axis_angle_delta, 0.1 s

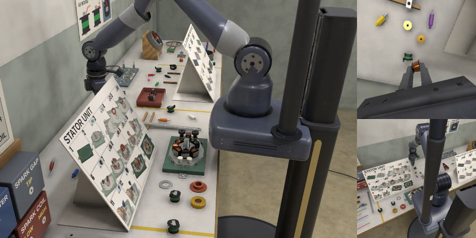R 606 -6 900, 1 1 -100, -61 79 0, 19. Base. Camera 52 1118 1483, 19 -87 -46, -97 -22 2

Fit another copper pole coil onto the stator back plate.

position: -4.5 -1.9 0.3; rotation: 0.00 0.01 1.00 9.5; gripper: 1.7
base: 0.0 0.0 0.0
